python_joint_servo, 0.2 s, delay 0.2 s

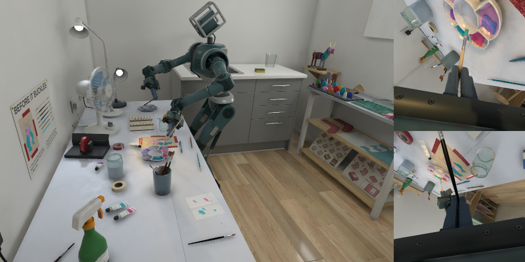R joints 71 -12 -74 57 -83 56 -88, 449 275 205, -14 76 -63, -63 -56 -53, 3. L joints 27 82 -57 100 11 -75 -25, 410 635 112, 33 81 -48, -82 -1 -58, 7. Torso joints 369. Base. Camera 572 1831 685, -23 -88 -42, -97 23 3
right.servo_j([1.244, -0.208, -1.284, 0.995, -1.456, 0.979, -1.534])
right.gripper.move(0.003)
left.servo_j([0.466, 1.429, -0.993, 1.747, 0.191, -1.307, -0.441])
left.gripper.move(0.007)
torso.move(0.369)
base.move(0.000, 0.000, 0.000)

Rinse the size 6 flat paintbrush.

right.gripper.move(0.000)
left.servo_j([0.485, 1.351, -0.975, 1.478, 0.178, -1.111, -0.521])
left.gripper.move(0.000)
